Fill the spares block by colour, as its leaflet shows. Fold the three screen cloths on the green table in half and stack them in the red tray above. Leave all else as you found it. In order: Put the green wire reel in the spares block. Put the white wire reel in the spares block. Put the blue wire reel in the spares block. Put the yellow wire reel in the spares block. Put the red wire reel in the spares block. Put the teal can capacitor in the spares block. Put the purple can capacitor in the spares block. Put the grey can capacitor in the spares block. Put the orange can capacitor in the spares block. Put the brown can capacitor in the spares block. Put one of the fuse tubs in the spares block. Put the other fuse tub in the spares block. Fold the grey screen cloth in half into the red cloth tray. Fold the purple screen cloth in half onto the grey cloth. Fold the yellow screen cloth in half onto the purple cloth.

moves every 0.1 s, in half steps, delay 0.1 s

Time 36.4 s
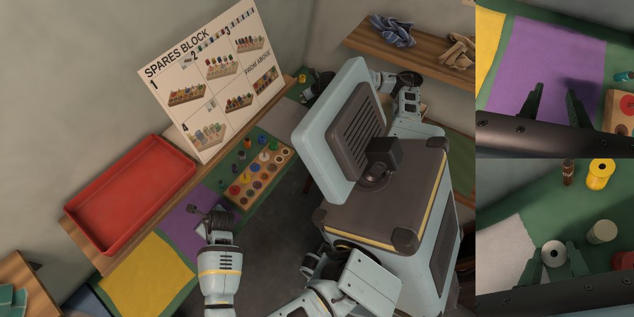C557 R569739491470585543582500557037e662688452 L454724327462587532564500577038e484677232

hold
Re500488502
hold
hold
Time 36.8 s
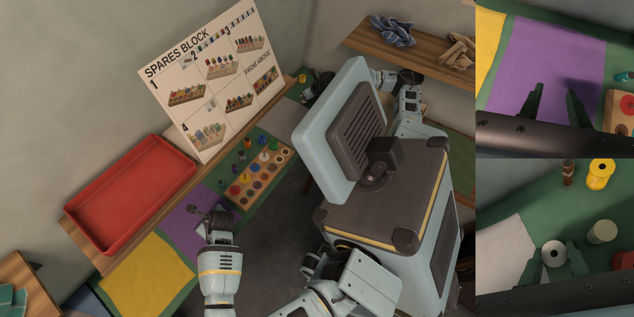C557 R569739491470585543582500557037e662686452 L454724327462587532564500577038e484677232

hold
R500496496
R497488490
R489478477502498500500
R479474459502496502500
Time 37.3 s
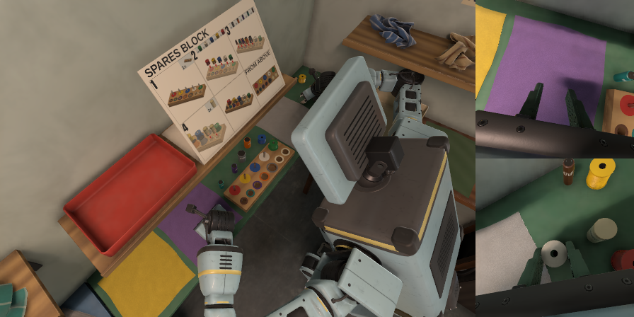C557 R569738490470585543582500557037e662685452 L454724327462587532564500577038e484677232

R467478440504492502500e487490507
R456484426504488502500e477490509
R449488420504488504500e466492512
R449492418504488504500
